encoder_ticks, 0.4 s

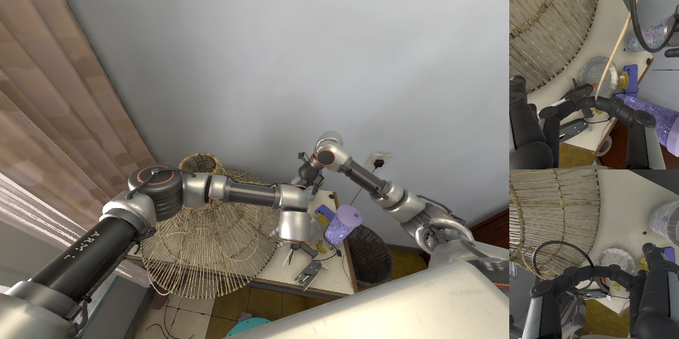R joints 29 48 -30 119 72 -98 130, 512 -299 182, 1 29 -96, 13 -95 -29, 0, tips 0 -10 129, 23 78 145, 0 5 131, -23 78 145. L joints 76 -15 -104 87 -132 67 39, 387 -246 134, 37 -34 -86, 18 -89 43, 0, tips 0 8 129, 23 -98 133, 0 -4 131, -23 -95 135. Torso joints 767. Base. Head -14 45. Camera 129 -19 740, 69 -17 -71, -24 -97 0
2378,2598,1703,3406,2865,931,3532,0,0,-10,129,23,78,145,0,5,131,-23,78,145,2915,1874,865,3039,547,2810,2493,0,0,8,129,23,-98,133,0,-4,131,-23,-95,135,767,0,0,2048,1889,2559

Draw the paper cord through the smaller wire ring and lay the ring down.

2385,2595,1701,3392,2865,930,3523,0,0,-4,125,23,77,145,0,-5,124,-23,77,145,2883,1895,889,3055,529,2789,2562,1,0,2,125,23,-87,140,0,7,124,-23,-85,142,767,0,0,2048,1890,2559
